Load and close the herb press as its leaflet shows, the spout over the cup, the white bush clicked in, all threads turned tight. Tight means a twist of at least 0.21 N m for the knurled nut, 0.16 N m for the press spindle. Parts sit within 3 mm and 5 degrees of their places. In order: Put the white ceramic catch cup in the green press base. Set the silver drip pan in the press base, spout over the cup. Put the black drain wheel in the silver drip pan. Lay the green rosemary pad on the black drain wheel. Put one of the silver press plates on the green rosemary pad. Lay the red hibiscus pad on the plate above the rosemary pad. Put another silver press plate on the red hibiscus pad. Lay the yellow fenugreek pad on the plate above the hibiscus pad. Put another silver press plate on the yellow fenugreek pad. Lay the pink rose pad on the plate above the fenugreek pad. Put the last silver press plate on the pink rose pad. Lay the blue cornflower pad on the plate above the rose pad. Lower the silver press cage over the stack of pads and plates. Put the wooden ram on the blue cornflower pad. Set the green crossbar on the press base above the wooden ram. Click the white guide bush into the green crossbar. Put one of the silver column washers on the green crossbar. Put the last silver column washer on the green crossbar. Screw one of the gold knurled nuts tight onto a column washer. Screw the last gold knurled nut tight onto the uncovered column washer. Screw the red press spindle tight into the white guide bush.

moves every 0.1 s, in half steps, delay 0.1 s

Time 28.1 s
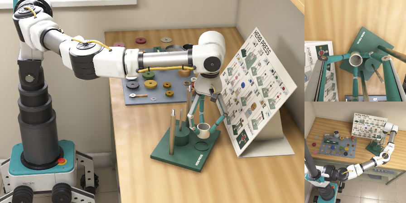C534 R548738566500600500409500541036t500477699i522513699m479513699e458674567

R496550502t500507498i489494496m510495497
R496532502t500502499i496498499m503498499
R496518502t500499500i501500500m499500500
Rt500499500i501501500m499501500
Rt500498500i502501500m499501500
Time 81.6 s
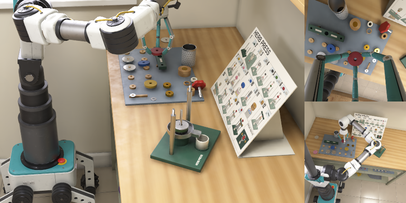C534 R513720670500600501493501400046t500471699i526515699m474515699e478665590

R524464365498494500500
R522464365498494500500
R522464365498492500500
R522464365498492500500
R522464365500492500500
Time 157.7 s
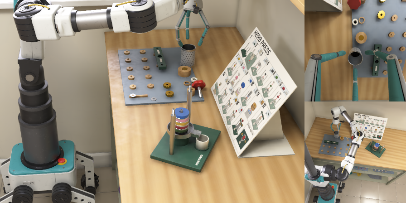C534 R546727705500600500408500540071t500458699i537521700m464521700e495667633

hold
hold
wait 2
R498498500
hold
hold
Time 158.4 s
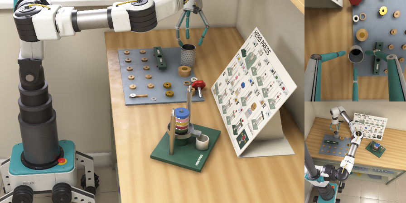C534 R546728707500600500408500540071t500458699i537521700m464521700e496667634

hold
R494516500
R492536500
R492548498
R494546500
R496532502500498500500
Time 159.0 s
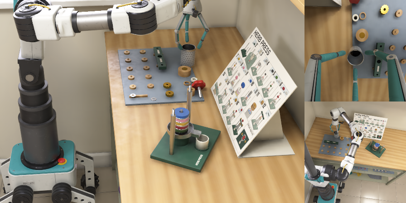C534 R546732706500600500408500540071t500458699i537521700m464521700e496669633

Rt500503500i497499500m503498500
Rt500505500i495498500m504497500
R498500502500500500500i495497500m504497500
R498498502500502500500t500505500i496497500m505498500
Rt500505500i496497500m505498500
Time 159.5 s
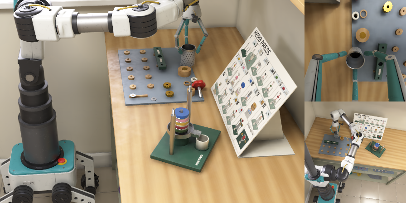C534 R546737706500600500408500540061t500463699i532519700m468518700e496672632

R496498502t500505500i495497500m505498500
Rt500505500i499500500m500499500
Rt500505499i493496498m506496498
Rt500512497i483490495m517490495
Rt500519494i474484491m527484491
Rt500520494i473484491m528484491
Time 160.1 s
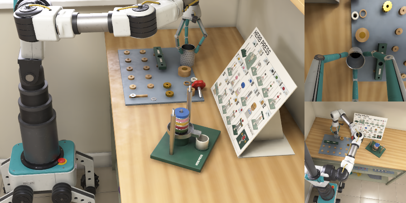C534 R545737706500600500408500540053t500468699i529517699m471517699e496672632

hold
Rm527485492
hold
R498486502
R498462502
R496436492
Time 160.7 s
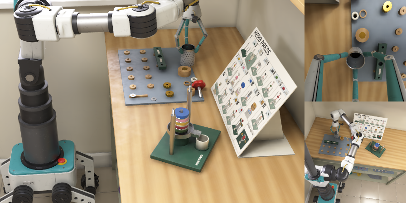C534 R546736706500600500408500540052t500468698i529517699m472517699e496672632

R493414470
R490412440e486456451
R486422407
R485436385
R481444375
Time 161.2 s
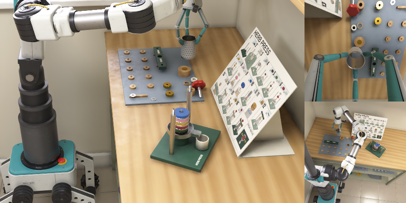C534 R544721696500600500408500540052t500468698i529517699m472517699e494664626

R483448371
R481448373
R481448373
R481448373
R481448371e451482416
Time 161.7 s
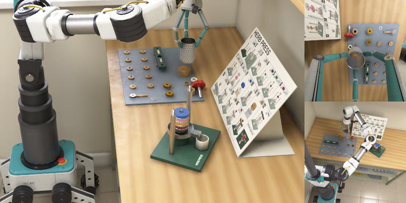C534 R541711669500600501408500540052t500468698i529517699m472517699e486661605

R481450371
R483448371e441474423
R481450373e441472429
R481448373e437468433
R481448373e440478439
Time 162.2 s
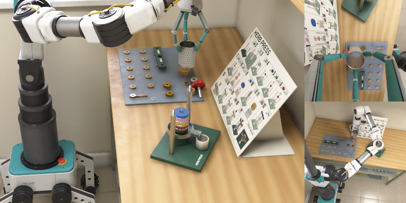C534 R538702643500600501408500540052t500468698i529517699m472517699e475657588

R481448371e442478446
R483448371e444480452
R481450371e448484456
R481452371e446480460
R481458369e449484464
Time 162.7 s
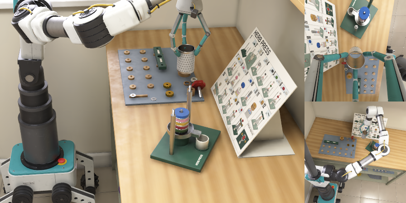C534 R535692616500600501408500540052t500468698i529517699m472517699e463652576

R481466369e453492466
R481478367
R481494367
R481516375
R482544393
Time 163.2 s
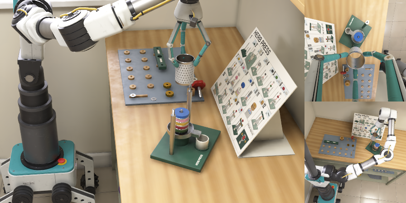C534 R531689586500600501408500540052t500468698i529517699m472517699e451652567

R487562417
R490566446
R493552470t500519496i473483492m527486492
R495530488
hold
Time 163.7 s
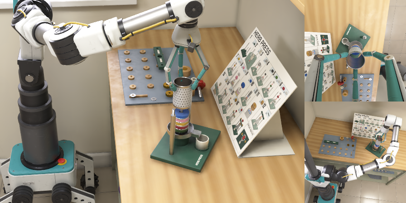C534 R530700574500600500408500540052t500468698i529517699m472517699e447658563

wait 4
Ri472484491m526485492
hold
R498494504
hold
hold
hold
R498500504
R498506504
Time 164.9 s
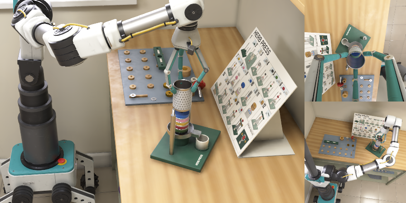C534 R530701573500600500408500540052t500468698i529517699m472517699e446659562

R498508504i471485491m526484492
R498510504
R498510504
R496510504498500502500
R496510502
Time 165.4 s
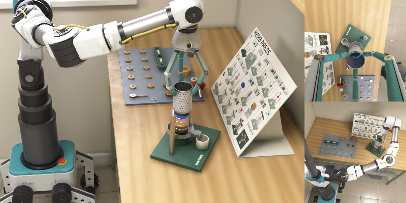C534 R530703574500600500408500540052t500468698i529517699m472517699e446660562

R496510502
R498510502
R498510502
R498510502
R496510502
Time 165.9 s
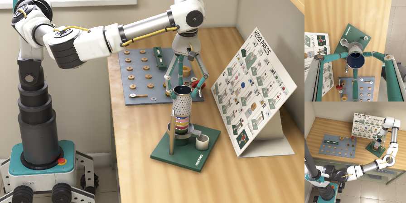C534 R530706574499600499408499540052t500468698i529517699m472517699e446661562

R496510504
R496510504
R498510504
R498508502
R498508502i473483491m527486492
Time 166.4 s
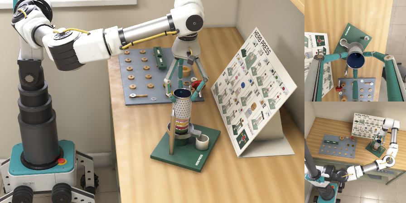C534 R530710574499600499408499540052t500468698i529517699m472517699e445662561

R496508502
R496510504
R498510504
R498510502
R498510502
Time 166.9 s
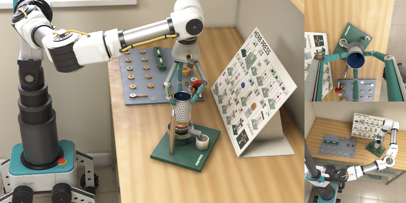C534 R530713574499600499408500540052t500468698i529517699m472517699e445663561

R496510502i471484491m526485492
R496510502e500498500
R496510504
R498510504
R496510502
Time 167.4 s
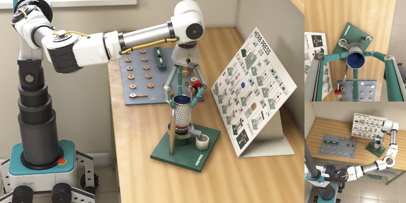C534 R530716574499600499409499540052t500468698i529517699m472517699e444663560

R496510502
R496510502
R498508502
R498508502
R498510502
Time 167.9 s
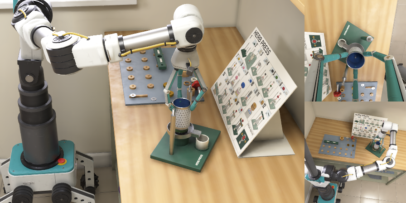C534 R530719574499600499409499540052t500468698i529517699m472517699e444664560

R496510504
R496510504
R498510504
R498510502
R498510502
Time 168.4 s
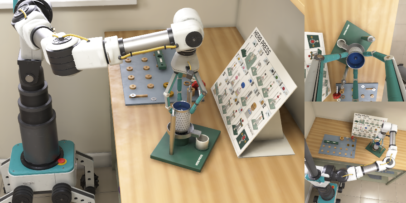C534 R530722574499600499409499540052t500468698i529517699m472517699e444665559

R498510502t500510498i484491496m515491496
Rt500501500i498499500m501499500
R496502502t500499500i501500500m499501500
Rt500499500i501501500m499501500
Rt500498500i501501500m499501500
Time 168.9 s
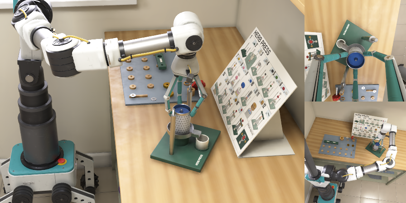C534 R530724574499600499408499540056t500466699i531518700m470518699e443666559

Rt500498500i502501500m498501500
Rt500494500i504502500m496502500
Rm496502500
Rm497501500
Rt500499501
R498486504
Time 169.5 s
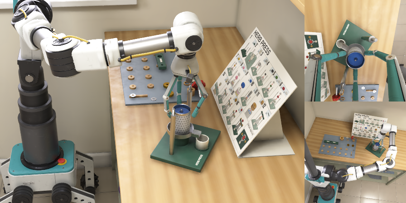C534 R530724574499600499408499540067t500460699i535520700m466520699e443666559

R498460504
R498428504
R498396504
R499388522t500503500i497498500m503498500
R502406558t500509498i489494498m510494498
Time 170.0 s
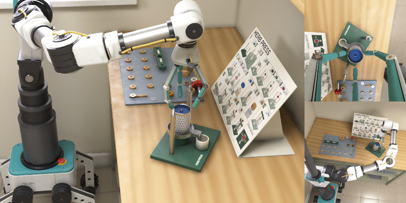C534 R530710574499600500408500540066t500460700i534520700m466520699e445662561

R506436596t500503499i496498499m503498499e535464529
R509466624t500498500i502501500m497501500
R510486641
R508502644m497502501
R508516644
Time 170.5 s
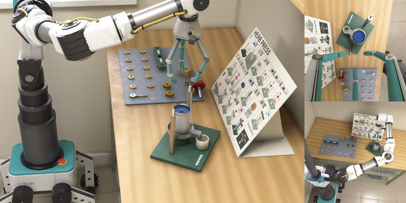C534 R532703598499600499409500540063t500462699i533519699m467519699e453656567

R508530640
R508544638e546498538
R508552636e548498542
R508556634
R509558632
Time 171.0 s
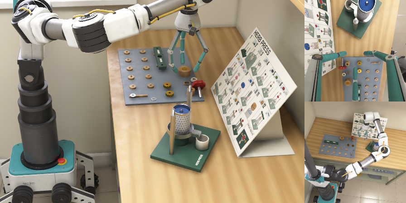C534 R535712626499600499408500540063t500462699i533519699m467519699e464655576

R509558632
R509558632
R508558634502500498500
R508558634
R509558632e557512576
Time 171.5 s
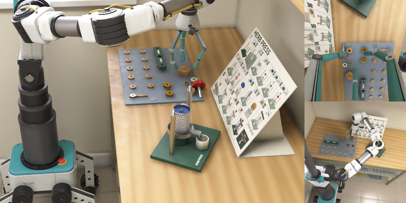C534 R537723650499600499409500540063t500462699i533519699m467519699e474656586

R509558632
R509558630
R507556626
R507550614502500498500
R504540594
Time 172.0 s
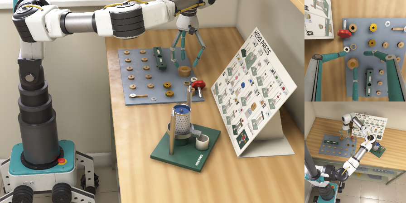C534 R540736678499600499409500540063t500462699i533519699m467519699e487660607

R503528568
hold
hold
R498500506
hold
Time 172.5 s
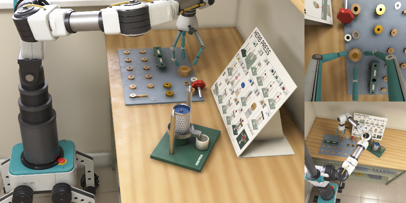C534 R541740687500600500409500540063t500462699i533519699m467519699e490661614

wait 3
R498498500
hold
hold
R498498500
hold
hold
R496518502
R496536502
R496548502
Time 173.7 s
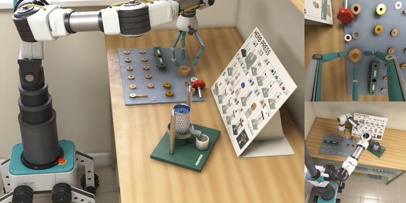C534 R541741687500600500408500540063t500462699i533519699m467519699e490662613

R498546502
R498530502500498500500
R498516502t500502500i498499500m502499500
Rt500505500i496498500m504498500
Rm504498500
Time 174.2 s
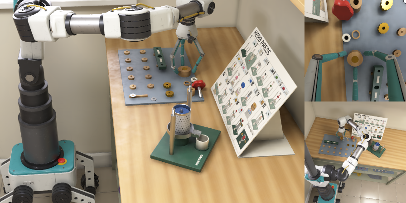C534 R541749687500600500408500540063t500462699i533519699m467519699e491666613

R498498502500502500500t500505500i496498500m504497500
Rt500505500i496498500m504497500
Rt500505500i496498500m504497500
Rt500500501i496497500m504498500
Rt500503499i495497499m505497499
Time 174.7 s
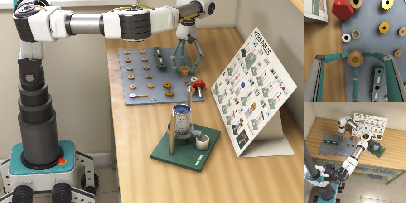C534 R541749687500600500408500540050t500469700i527516700m472516700e491666613

Rt500509498i489493497m511494497
R498484502t500515496i483491495m517490495
R498460502i483490495m518490495
R496432490i483490495e489466488
R493414468m517489495
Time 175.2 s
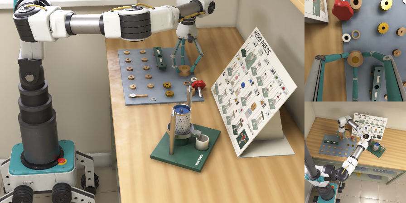C534 R541746687500600500409500540047t500471699i526515699m474516699e490664613

R491412436
R488420405
R487430385
R485438377
R485440373
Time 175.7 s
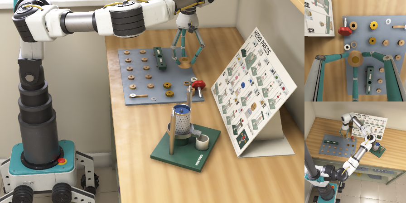C534 R539730670500600500409500540047t500471699i526515699m474515699e482657599

R485442373
R485442373
R485442373e441492427
R485442373i482491495e439492431
R485440375
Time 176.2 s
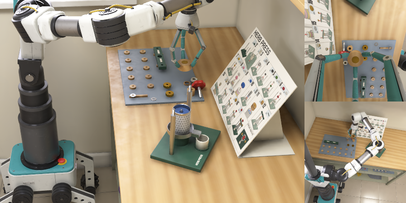C534 R537720647500600501409500540047t500471699i526515699m474515699e473656585

R485440375
R485440373
R485442373
R485442373
R485446373
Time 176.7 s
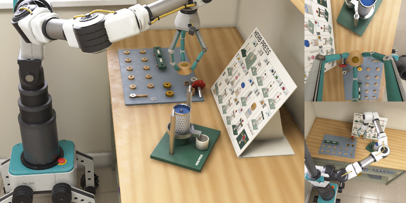C534 R534709620500600501409500540047t500471699i526516699m473515699e461655573

R485452371e455502466
R483464367e455500468
R484478365
R483500369
R487524379
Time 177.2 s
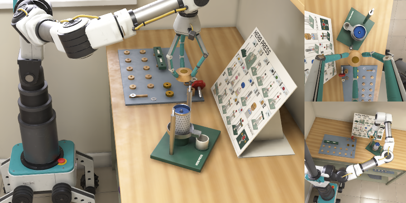C534 R532700593500600501409499540047t500471699i526516699m473515699e451656566

R488542403
R491550434
R494542462
R495524484
hold
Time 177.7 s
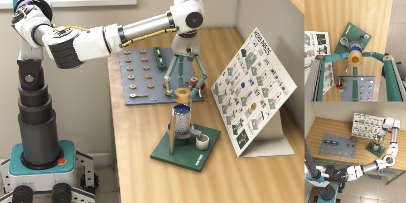C534 R530708574499600501409499540047t500471699i526516699m473515699e445661561

hold
R498498502
hold
Rt500512497i483490495m518490495
R498502502
R498506504
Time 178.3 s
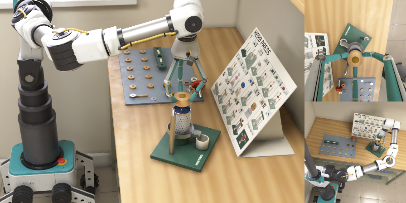C534 R530709573500600500409500540047t500471699i526515699m474515699e445662561

R498510504
R498510502
R496510502
R496512502
R496512502
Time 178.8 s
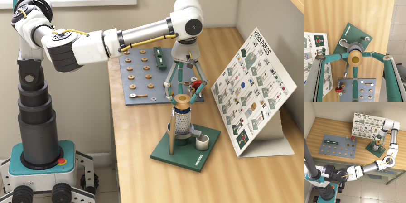C534 R530712573500600500408500540047t500471699i526515699m474515699e445662560

R498512502
R498510502
R498510502
R498512502
R496512502
